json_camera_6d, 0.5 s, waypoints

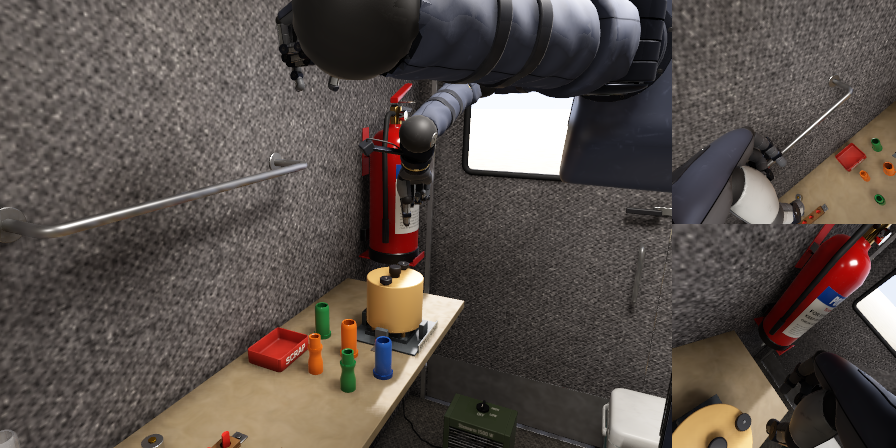R 159 -16 1091, 2 96 27, 10 -27 96, 19, tips 15 23 125, 15 71 125, 6 43 75, -10 40 66, -21 39 60. L -29 -206 695, 2 96 27, 81 15 -57, 29, tips 15 -17 125, 15 -77 126, 6 -44 74, -10 -40 66, -21 -39 60. Base. Camera 1305, -2 -96 -27
{"right": {"position": [0.159, -0.016, 1.091], "rotation": [-0.995, -0.007, 0.097, 0.096, -0.272, 0.958], "gripper": 0.019, "thumb": [0.015, 0.023, 0.125], "index": [0.015, 0.071, 0.125], "middle": [0.006, 0.043, 0.075], "ring": [-0.010, 0.040, 0.066], "little": [-0.021, 0.039, 0.060]}, "left": {"position": [-0.029, -0.206, 0.695], "rotation": [0.585, -0.230, 0.778, 0.811, 0.147, -0.567], "gripper": 0.029, "thumb": [0.015, -0.017, 0.125], "index": [0.015, -0.077, 0.126], "middle": [0.006, -0.044, 0.074], "ring": [-0.010, -0.040, 0.066], "little": [-0.021, -0.039, 0.060]}, "base": [0.000, 0.000, 0.000]}

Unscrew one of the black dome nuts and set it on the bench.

{"right": {"position": [0.156, 0.081, 1.110], "rotation": [-0.983, -0.037, 0.180, 0.184, -0.272, 0.945], "gripper": 0.020, "thumb": [0.015, 0.022, 0.125], "index": [0.015, 0.072, 0.125], "middle": [0.006, 0.043, 0.075], "ring": [-0.010, 0.040, 0.066], "little": [-0.021, 0.039, 0.060]}, "left": {"position": [-0.029, -0.206, 0.694], "rotation": [0.585, -0.231, 0.778, 0.811, 0.147, -0.566], "gripper": 0.029, "thumb": [0.015, -0.016, 0.125], "index": [0.015, -0.077, 0.126], "middle": [0.006, -0.044, 0.074], "ring": [-0.010, -0.040, 0.066], "little": [-0.021, -0.039, 0.060]}, "base": [0.000, 0.000, 0.000]}
